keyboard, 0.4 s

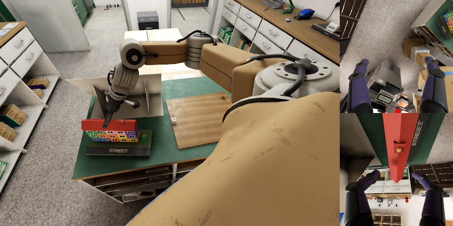R -252 471 361, -50 86 1, -2 0 -100, 75, tips 0 -47 146, 0 45 147. L -555 33 -166, 0 100 0, 65 0 76, 126, tips 0 75 146, 0 -74 147. Base. Head -50 51. Camera 663, 0 78 63, 100 0 0

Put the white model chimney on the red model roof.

R> d73 r32 w27 e10 L> d1
